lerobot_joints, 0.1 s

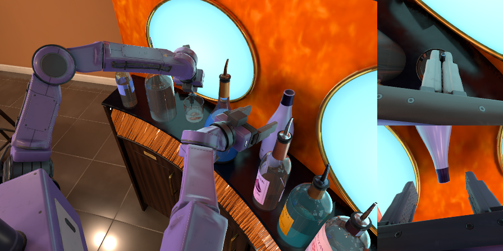R joints 141 8 53 95 -115 -56 123, 647 34 258, 96 16 -21, -16 99 0, 74. L joints 149 19 14 82 -42 -67 -86, 639 375 156, 38 43 -82, 75 -66 0, 6. Torso joints 804. Camera 272 -315 717, 31 65 -70, 87 -48 -5
{"right_j1.pos": 141.3, "right_j2.pos": 7.9, "right_j3.pos": 52.5, "right_j4.pos": 95.4, "right_j5.pos": -114.8, "right_j6.pos": -56.2, "right_j7.pos": 122.8, "right_grip.pos": 79, "left_j1.pos": 148.5, "left_j2.pos": 18.9, "left_j3.pos": 13.7, "left_j4.pos": 81.8, "left_j5.pos": -42.1, "left_j6.pos": -67.2, "left_j7.pos": -86.3, "left_grip.pos": 7, "t1.pos": 804.0}

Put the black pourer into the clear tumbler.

{"right_j1.pos": 141.3, "right_j2.pos": 7.9, "right_j3.pos": 52.5, "right_j4.pos": 95.4, "right_j5.pos": -114.9, "right_j6.pos": -56.1, "right_j7.pos": 122.8, "right_grip.pos": 79, "left_j1.pos": 145.9, "left_j2.pos": 18.3, "left_j3.pos": 11.7, "left_j4.pos": 85.1, "left_j5.pos": -46.6, "left_j6.pos": -60.8, "left_j7.pos": -83.7, "left_grip.pos": 0, "t1.pos": 804.0}
